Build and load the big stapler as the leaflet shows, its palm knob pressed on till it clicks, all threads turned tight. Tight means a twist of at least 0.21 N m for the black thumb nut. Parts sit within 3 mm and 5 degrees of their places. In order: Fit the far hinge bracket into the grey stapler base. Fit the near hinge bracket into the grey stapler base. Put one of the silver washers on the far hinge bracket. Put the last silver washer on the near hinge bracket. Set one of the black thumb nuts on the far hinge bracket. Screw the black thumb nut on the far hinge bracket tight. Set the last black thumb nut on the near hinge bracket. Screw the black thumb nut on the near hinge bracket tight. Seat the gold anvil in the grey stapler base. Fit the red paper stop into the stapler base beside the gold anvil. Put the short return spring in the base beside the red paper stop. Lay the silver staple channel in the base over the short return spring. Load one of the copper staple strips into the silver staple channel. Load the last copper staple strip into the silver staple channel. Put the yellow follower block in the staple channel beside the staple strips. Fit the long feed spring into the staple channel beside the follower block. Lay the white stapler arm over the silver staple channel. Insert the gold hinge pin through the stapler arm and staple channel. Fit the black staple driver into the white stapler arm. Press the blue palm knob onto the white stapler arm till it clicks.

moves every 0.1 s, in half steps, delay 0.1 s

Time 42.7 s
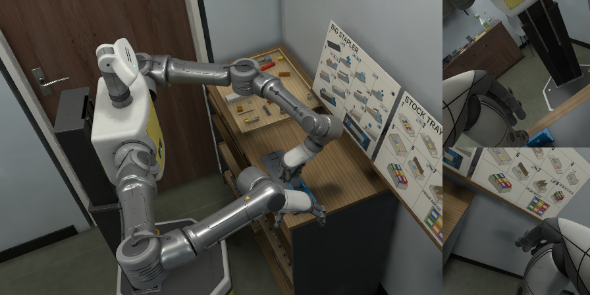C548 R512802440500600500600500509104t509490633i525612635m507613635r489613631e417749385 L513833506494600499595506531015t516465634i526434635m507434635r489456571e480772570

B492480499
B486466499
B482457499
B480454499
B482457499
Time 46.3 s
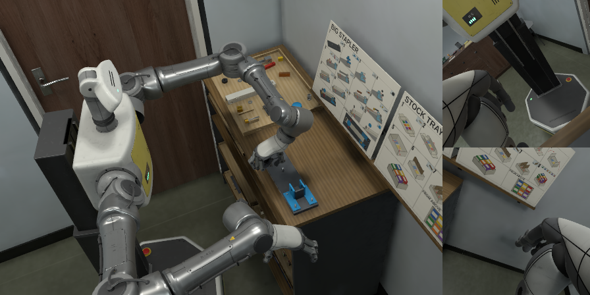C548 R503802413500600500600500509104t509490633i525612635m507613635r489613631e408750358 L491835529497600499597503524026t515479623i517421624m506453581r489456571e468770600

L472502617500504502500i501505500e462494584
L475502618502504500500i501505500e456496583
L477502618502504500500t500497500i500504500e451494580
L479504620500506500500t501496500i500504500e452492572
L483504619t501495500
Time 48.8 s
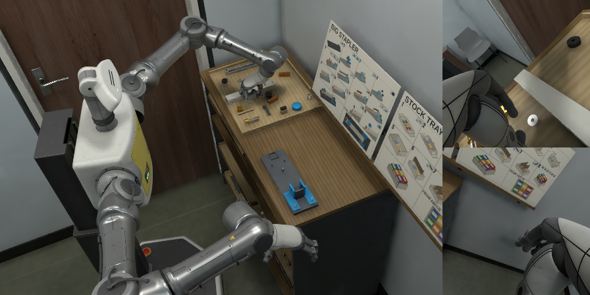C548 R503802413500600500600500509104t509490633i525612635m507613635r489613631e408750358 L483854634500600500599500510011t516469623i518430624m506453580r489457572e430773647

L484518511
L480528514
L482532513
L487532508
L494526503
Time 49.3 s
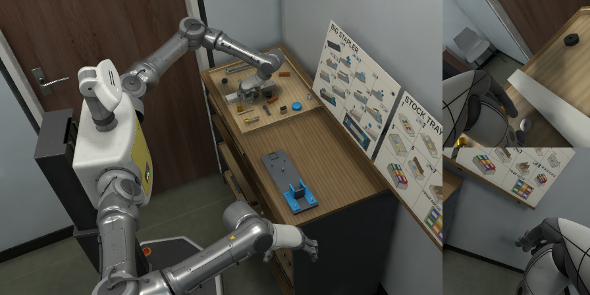C548 R503802413500600500600500509104t509490633i525612635m507613635r489613631e408750358 L480860637500600500599500510011t516469623i518430624m506453580r489457572e428776648

L498514500
hold
hold
hold
Lt501496500i500503501
L498502500t501495500i500504501
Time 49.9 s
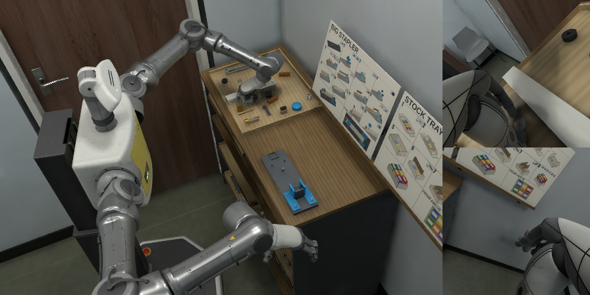C548 R503802413500600500600500509104t509490633i525612635m507613635r489613631e408750358 L480862637500600500599500510010t517468622i518430623m506453580r489457572e429777648

L498500500t501495500
Lt501495500i501505500
Lt501495500i501505500
L500500500t501495500i501505500
Lt500498499i500501499
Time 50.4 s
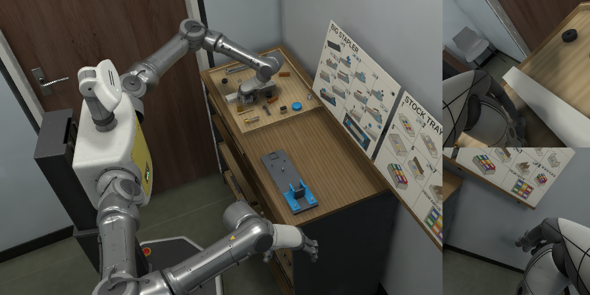C548 R503802413500600500600500509104t509490633i525612635m507613635r489613631e408750358 L480862637500600500599500510001t518462623i519435624m506453580r489457572e428777648

L498500500t500495498i500504498m500500498r500500498
L498500500i500506497m500500496r500500497
Lt501494498r500500497
Lm500500497r500500497
Lt501496498i501504498m500500497r500500497
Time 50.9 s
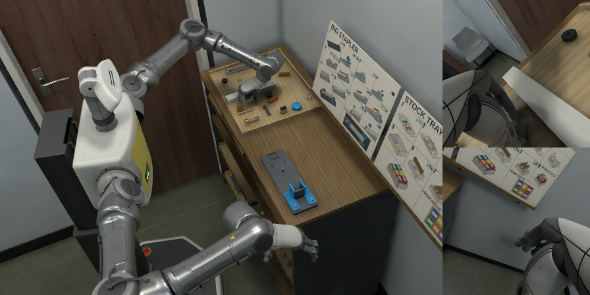C548 R503802413500600500600500509104t509490633i525612635m507613635r489613631e408750358 L480862637500600500599500510001t518461623i518434624m507453577r489457569e428777648

Li500504499m500500497r500500497
Lm500499498r500499498
Lt500496499
L498496500t500496499
L498490500
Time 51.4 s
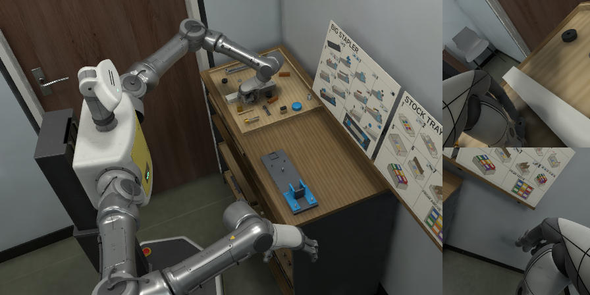C548 R503802413500600500600500509104t509490633i525612635m507613635r489613631e408750358 L480862637500600500599500510002t518462623i518435624m507452573r489456565e428777648

L498482500
L498476498
L500462498500498500500
L501442494500494500500
L506424479500486500500
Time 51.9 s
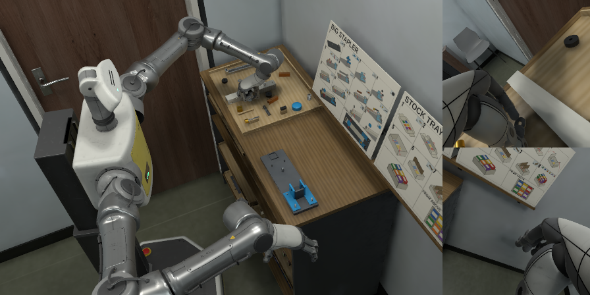C548 R503802413500600500600500509104t509490633i525612635m507613635r489613631e408750358 L480856637500600500599500511002t518461623i518434624m507452573r489456565e427773649

L513416457500478500500
L522426433500474500500e523468484
L531448413498472500500t500496499i501504498
L537470398498472500500t500495498i501505497
L538486394498472500500t500494498i501506497m500500499r500499499
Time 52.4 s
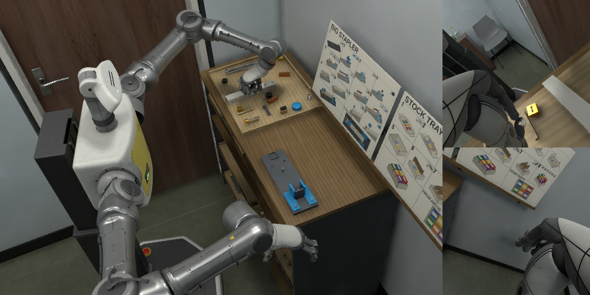C548 R503802413500600500600500509104t509490633i525612635m507613635r489613631e408751358 L487838619500600500594500533002t518462623i518434624m507452573r489456565e432767645

L538498394500472500500t500494498m500500498r500499498
L537500392498472500500t500494498e554506460
L537500392498472500500t500494498m500500498r500500498
L535500392498472498500t500494498
L537500392500472498500
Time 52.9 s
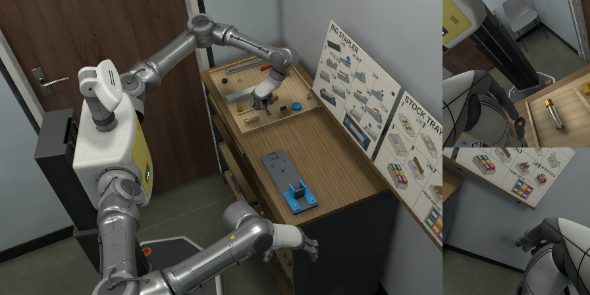C548 R503802413500600500600500509104t509490633i525612635m507613635r489613631e408750358 L495838594499600501585500553002t518462623i518435624m507452571r489455563e444768636

L538500394500472498500e548508453
L537500392498472498500e548510451
L538500394498472498500e544508449
L537500392498472498500e547510445
L537500392500472498500t500494498r500499500e546508441
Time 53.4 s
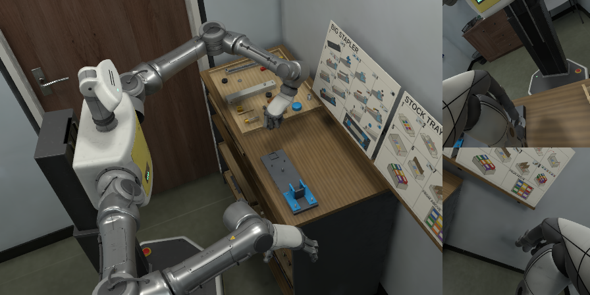C548 R503802413500600500600500509104t509490633i525612635m507613635r489613631e408750358 L505838567499600501570500572002t518462623i518435624m507452570r489455562e455770624

L538500394500472498500t500494498e542506440
L538500394498472498500t500494498e542510438
L538500394498472498500t500494498e541510434
L538500394500472498500t500494498e538510430
L538500394500472498500t500494498e534504427
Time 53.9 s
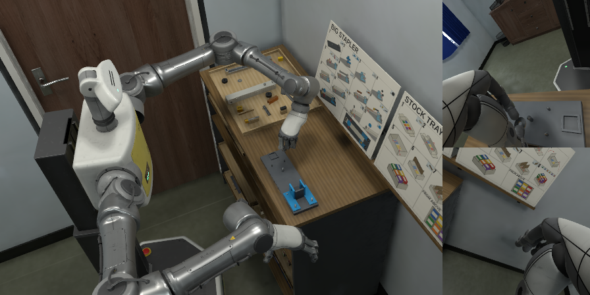C548 R503802413500600500600500509104t509490633i525612635m507613635r489613631e408750358 L516838537499600501548499588002t518462623i518435624m507452570r489454562e465771608

L538500394497472496500t500494498e532504427
L538500394499472496500t500494498e531504421
L536506394500472498500t500494498e530510415
L534516396500472498500t500494498e527514414
L534528405499472496500t500494498e520516417
